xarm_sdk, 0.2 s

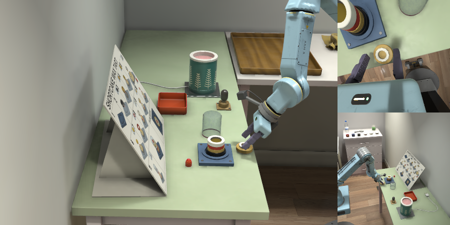R 540 143 39, 58 -6 -81, -11 -99 0, 58. Camera 753 1462 782, 1 -89 -46, -100 -2 1
arm.set_servo_cartesian([539.7, 143.3, 38.6, 180.0, -36.0, -6.3])
arm.set_gripper_position(684)

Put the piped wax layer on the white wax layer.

arm.set_servo_cartesian([542.1, 144.6, 25.3, 180.0, -36.0, -6.3])
